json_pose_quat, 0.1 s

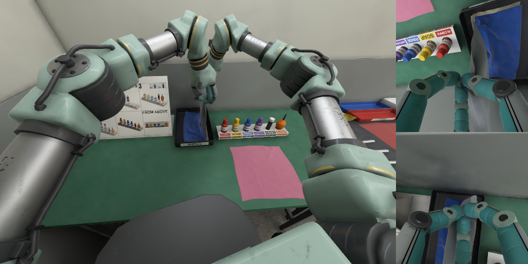R 730 -253 253, 57 10 -81, -48 -76 -44, 2, tips 0 -8 146, 10 5 147, -6 6 146. L 553 -208 232, 14 -29 -95, -1 96 -29, 3, tips 0 8 146, 9 -5 147, -9 -6 147. Base. Head -17 43. Camera 106 -27 506, 70 -22 -69, -30 -96 0
{"right": {"position": [0.730, -0.253, 0.253], "rotation": [0.150, -0.899, 0.313, -0.267], "gripper": 0.002, "thumb": [0.000, -0.008, 0.146], "index": [0.010, 0.005, 0.147], "middle": [-0.006, 0.006, 0.146]}, "left": {"position": [0.553, -0.208, 0.232], "rotation": [0.067, -0.015, 0.987, -0.146], "gripper": 0.003, "thumb": [0.000, 0.008, 0.146], "index": [0.009, -0.005, 0.147], "middle": [-0.009, -0.006, 0.147]}, "base": [0.000, 0.000, 0.000], "head": [-0.300, 0.750]}

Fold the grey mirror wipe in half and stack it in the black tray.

{"right": {"gripper": 0.000, "thumb": [0.000, -0.003, 0.144], "index": [0.004, 0.003, 0.144], "middle": [-0.004, 0.002, 0.144]}, "left": {"gripper": 0.000, "thumb": [0.000, 0.005, 0.144], "index": [0.004, -0.002, 0.144], "middle": [-0.004, -0.002, 0.144]}, "head": [-0.302, 0.750]}
